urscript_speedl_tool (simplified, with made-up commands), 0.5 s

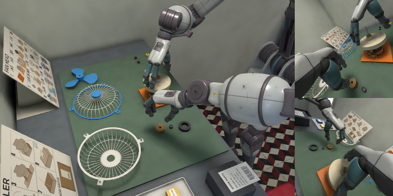R 40 709 915, 2 100 1, -61 2 -79, 119, tips 21 -14 152, 34 130 153, 9 130 154. L 36 741 701, -19 98 9, 89 21 -41, 44, tips 21 -26 153, 34 -90 154, 9 -90 154. Base. Camera 844, -1 68 73, 100 2 0

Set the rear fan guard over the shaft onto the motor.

right: speedl(in_tool([0.000, -0.001, -0.036, 0.00, 0.00, 0.00]), a=5)
right: rq_move(0)
right: set_thumb([0.000, 0.000, 0.000])
right: set_index([0.000, 0.000, 0.000])
right: set_middle([0.000, 0.000, 0.000])
left: speedl(in_tool([-0.036, -0.002, -0.003, -0.03, 0.03, 0.05]), a=5)
left: rq_move(178)
left: set_thumb([0.000, -0.010, 0.000])
left: set_index([0.000, 0.008, 0.000])
left: set_middle([0.000, 0.010, 0.000])
set_base([0.000, 0.000, 0.000])
